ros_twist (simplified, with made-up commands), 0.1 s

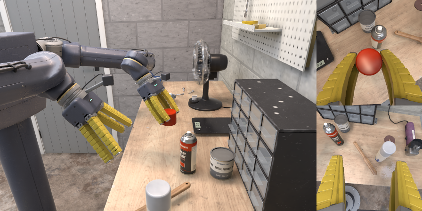R 605 -119 252, 64 21 -74, 32 -95 0, 110. L 622 187 183, 60 -9 -79, -15 -99 0, 54. Camera 878 -536 553, -35 85 -39, 93 37 -3

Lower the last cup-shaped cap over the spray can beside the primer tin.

right_twist: {linear: {x: 0.000, y: 0.000, z: 0.000}, angular: {x: 0.00, y: 0.00, z: 0.00}}
right_gripper: {position: 0.110}
left_twist: {linear: {x: 0.096, y: -0.116, z: 0.050}, angular: {x: 0.00, y: 0.00, z: 0.00}}
left_gripper: {position: 0.039}
